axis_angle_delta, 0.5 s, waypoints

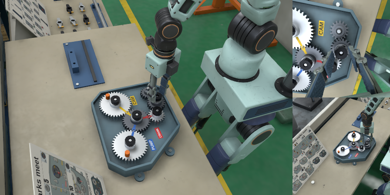R 298 -32 101, 0 -1 -100, -91 -42 0, 40. Base. Camera 605 551 828, -27 -60 -75, -94 34 7

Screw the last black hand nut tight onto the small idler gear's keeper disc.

rotation: 0.28 -0.96 0.04 0.1; gripper: 1.8
